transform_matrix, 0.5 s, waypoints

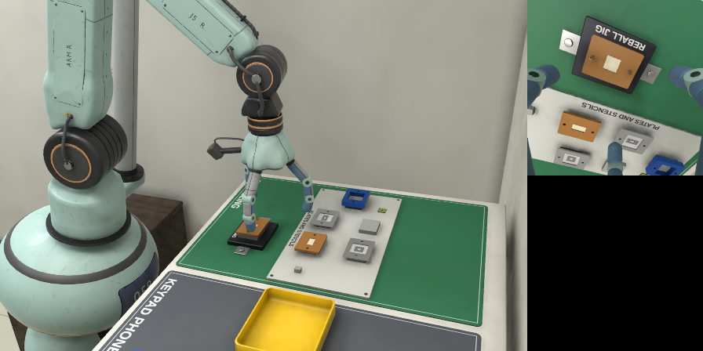R 312 38 59, 1 -1 -100, 17 99 -1, 115, tips 0 -67 147, 56 32 146, -57 33 147. Camera 622 -768 552, -33 83 -45, 94 34 -5
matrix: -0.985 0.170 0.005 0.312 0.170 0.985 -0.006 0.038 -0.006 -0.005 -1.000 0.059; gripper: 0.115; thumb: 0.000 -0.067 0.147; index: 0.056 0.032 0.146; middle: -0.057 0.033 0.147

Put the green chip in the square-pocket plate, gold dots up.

matrix: -0.940 0.341 0.014 0.386 0.341 0.940 -0.003 0.091 -0.014 0.002 -1.000 0.059; gripper: 0.080; thumb: 0.000 -0.053 0.147; index: 0.036 0.021 0.144; middle: -0.039 0.022 0.146
